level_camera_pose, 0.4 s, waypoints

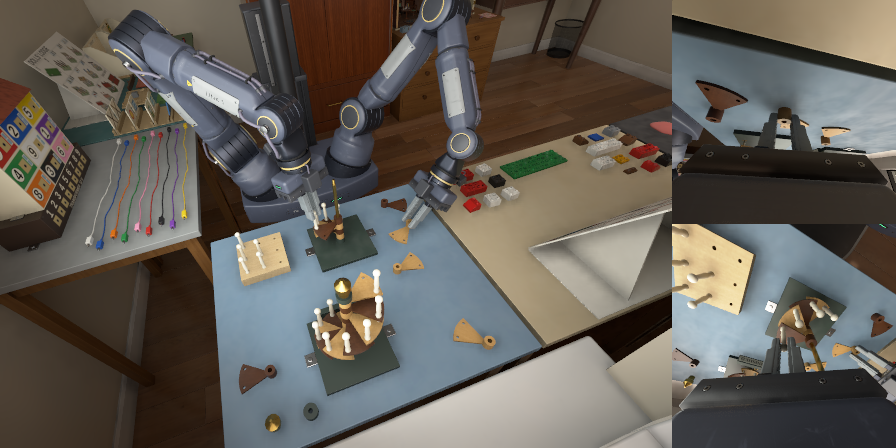R -96 490 504, 14 98 -10, 66 -1 75, 9. L 140 602 564, -54 80 -27, 45 0 -90, 18. Base. Camera 1363, -7 72 69, 100 9 0
R476622376514598490566499575009 L535650391446580473545500410018 B500500500

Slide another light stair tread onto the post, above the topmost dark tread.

R476623376514598489566499575000 L535649391446580473545500410000
